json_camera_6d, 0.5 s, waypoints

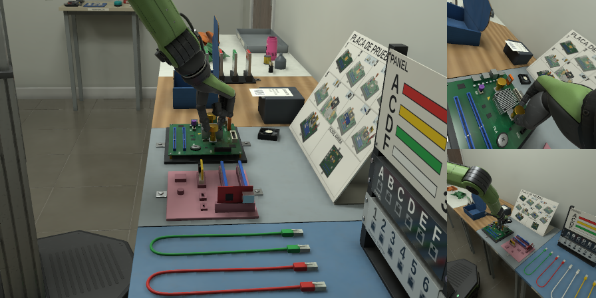R -24 -57 1164, -5 92 40, 82 -19 54, 9, tips 15 31 125, 16 65 126, 6 45 69, -10 42 62. Base. Camera 1273, 2 -92 -39
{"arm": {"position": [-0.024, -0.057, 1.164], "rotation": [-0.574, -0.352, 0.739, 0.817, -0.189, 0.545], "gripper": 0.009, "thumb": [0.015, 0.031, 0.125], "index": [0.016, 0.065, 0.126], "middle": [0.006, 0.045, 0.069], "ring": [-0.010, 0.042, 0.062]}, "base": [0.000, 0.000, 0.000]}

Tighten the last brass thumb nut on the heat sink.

{"arm": {"position": [-0.025, -0.058, 1.164], "rotation": [-0.574, -0.351, 0.740, 0.818, -0.189, 0.544], "gripper": 0.013, "thumb": [0.003, 0.029, 0.125], "index": [0.026, 0.066, 0.126], "middle": [0.006, 0.045, 0.069], "ring": [-0.010, 0.042, 0.062]}, "base": [0.000, 0.000, 0.000]}
